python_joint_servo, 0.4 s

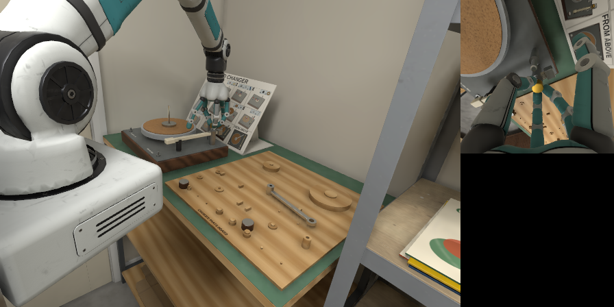R joints -13 48 74 0 57 115, 697 149 133, 0 0 -100, -20 -98 0, 16, tips 0 -15 147, 88 -29 146, 10 13 147, -9 13 146, -89 -29 145. Torso joints 755. Base. Camera -91 -349 436, 81 43 -41, 50 -86 8
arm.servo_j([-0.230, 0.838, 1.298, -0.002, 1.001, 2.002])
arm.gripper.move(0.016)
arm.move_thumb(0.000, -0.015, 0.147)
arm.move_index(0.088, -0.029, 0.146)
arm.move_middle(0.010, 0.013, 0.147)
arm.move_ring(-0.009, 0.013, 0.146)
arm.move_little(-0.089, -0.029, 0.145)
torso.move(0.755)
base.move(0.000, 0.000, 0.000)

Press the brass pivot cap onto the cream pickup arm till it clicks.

arm.servo_j([-0.230, 0.851, 1.299, -0.002, 0.987, 2.003])
arm.gripper.move(0.000)
arm.move_thumb(0.000, 0.008, 0.132)
arm.move_middle(-0.003, -0.007, 0.132)
arm.move_ring(0.002, -0.002, 0.134)
